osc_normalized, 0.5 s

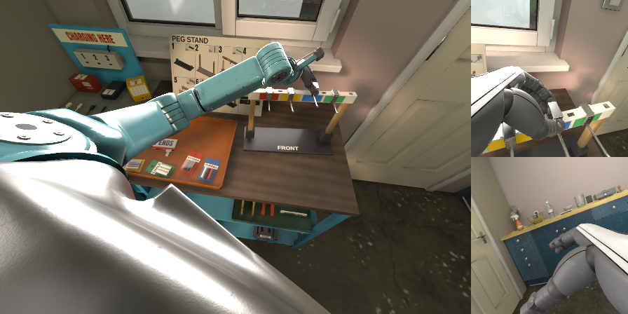R 233 -493 100, 93 16 -34, 25 -93 25, 96, tips 15 -12 123, 21 106 124, 4 106 125. L 660 163 251, 41 -62 -67, -82 -57 2, 25, tips 15 -27 124, 21 -66 125, 4 -67 125. Base. Head 38 55. Camera 108 44 602, 45 35 -82, 62 -79 0

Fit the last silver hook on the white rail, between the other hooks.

[0.000, 0.000, 0.000, 0.000, 0.000, 0.000, -1.00, 0.000, 0.000, 0.000, 0.000, 0.000, 0.000, 0.000, 0.000, 0.000, 0.001, 0.001, -0.078, 0.000, 0.000, 0.000, 0.79, 0.000, 0.000, 0.000, 0.000, 0.000, 0.000, 0.000, 0.000, 0.000, 0.000, 0.000, 0.000, 0.000, 0.000]
